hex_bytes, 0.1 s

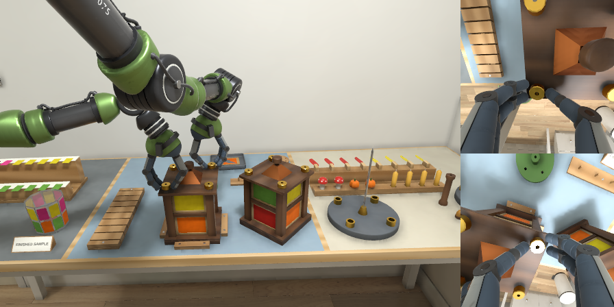R -74 431 871, 6 100 3, 91 -6 40, 26, tips 0 -22 145, 12 21 146, -12 21 146. L -190 432 756, -7 100 0, 99 7 -12, 26, tips 0 22 145, 12 -21 147, -12 -21 147. Base. Camera 624, -2 42 91, 100 4 0

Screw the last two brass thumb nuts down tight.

8008008007FB8007F8C798008008008008008008008008007FC8078007F48057EEC89800800800800800800800800800800800800
